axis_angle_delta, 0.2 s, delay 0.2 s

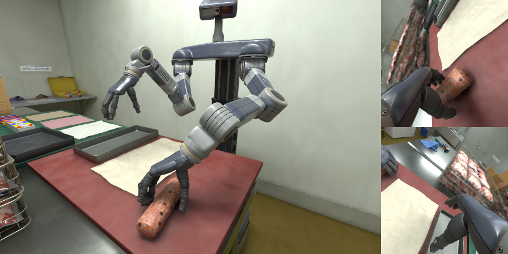R 585 -91 1059, 0 0 -100, 100 0 0, 96, tips 15 -12 123, 21 106 124, 4 106 125, -13 107 122, -28 104 102. L 706 221 900, 32 9 -94, -28 96 0, 72, tips 15 -3 124, 21 -90 126, 4 -91 125, -12 -91 122, -28 -92 108. Base. Camera 950 473 1206, -77 -56 -31, -58 81 0

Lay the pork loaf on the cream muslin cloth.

right position: 0.0 0.0 0.0
left position: 0.0 0.0 0.0; rotation: -0.47 -0.88 -0.12 0.2; gripper: 6.3; thumb: 0.0 -0.5 0.0; index: 0.0 0.4 0.0; middle: 0.0 0.5 0.0; ring: 0.0 0.5 0.0; little: 0.0 0.8 0.1
base: 0.0 0.0 0.0
